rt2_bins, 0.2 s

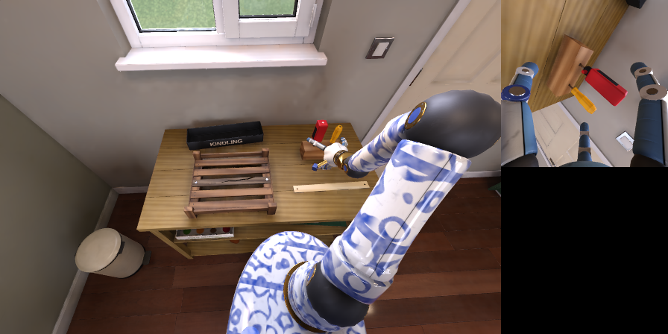R 595 -62 177, 78 14 -61, 60 11 79, 142, tips 0 -82 147, 71 41 147, -71 41 147. Base. Camera 11 163 810, 57 10 -82, 17 -99 0

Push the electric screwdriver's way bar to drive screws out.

0 134 129 123 127 133 130 16 128 136 128 122 124 128 134 124 128 128 128 128
